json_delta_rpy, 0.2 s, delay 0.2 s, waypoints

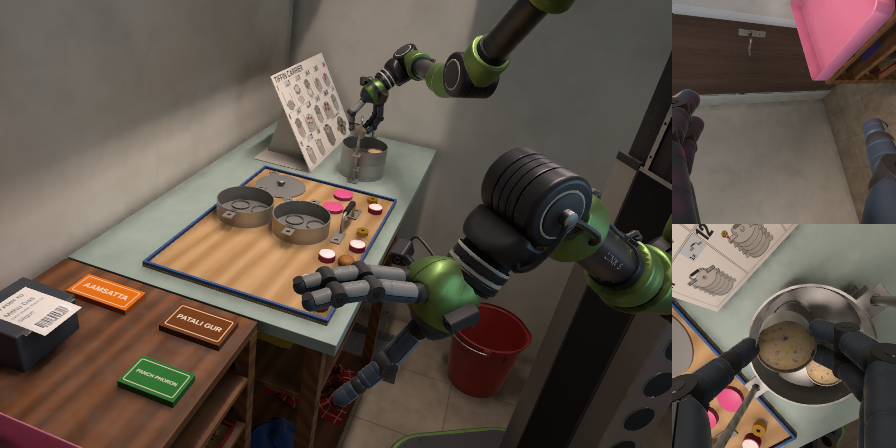R 247 -802 143, 23 -14 -96, -90 -40 -16, 40, tips 0 -29 145, 12 28 147, -12 29 147. L 565 316 325, 92 19 -34, -33 -6 -94, 126, tips 0 75 145, 12 -74 147, -12 -74 147. Base. Camera 672 670 663, -22 -84 -49, -97 19 12

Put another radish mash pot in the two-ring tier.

{"right": {"position": {"x": 0.5, "y": 1.2, "z": -6.2}, "grip": 0.20, "thumb": {"thumb_x": 0.0, "thumb_y": 12.0, "thumb_z": -2.9}, "index": {"index_x": 0.0, "index_y": -10.5, "index_z": -2.2}, "middle": {"middle_x": 0.0, "middle_y": -10.6, "middle_z": -2.2}}, "left": {"position": {"x": 0.0, "y": 0.3, "z": -0.2}}, "base": {"forward": -0.1, "left": -0.1, "turn_left": 0.0}}
